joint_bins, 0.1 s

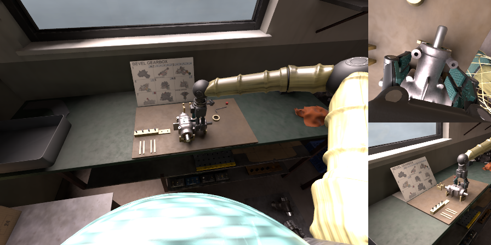R joints 99 37 65 108 91 68 153, 694 -99 87, 0 1 -100, -99 -11 0, 86. Torso joints 711. Base. Head -2 49. Camera 129 -3 737, 66 -2 -75, -3 -100 0

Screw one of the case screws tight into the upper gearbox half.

131 128 129 129 131 130 128 195 128 128 128 128 128 128
